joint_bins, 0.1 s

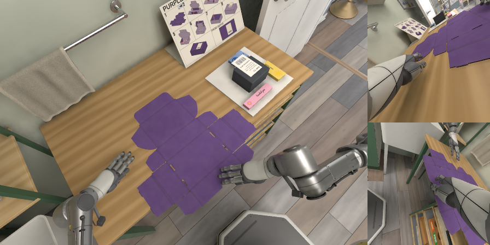R joints 13 38 -56 143 20 -85 26, 368 -90 821, -7 -8 -99, 64 76 -11, 39, tips 30 105 101, 29 154 104, 5 166 110, -19 156 106. L joints 38 51 -39 78 99 -53 -52, 690 303 797, 7 -17 -98, -45 87 -18, 39, tips 31 -105 101, 29 -155 105, 5 -166 110, -19 -156 105. Torso joints 734. Base. Camera 365 145 1627, 40 -21 -89, -62 -78 -9

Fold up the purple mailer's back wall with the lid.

126 127 126 125 125 131 127 95 128 128 128 128 128 128 128 128 128 128 128 128 134 120 129 111 131 122 116 96 128 128 128 128 128 128 128 128 128 128 128 128 128 128 128 128
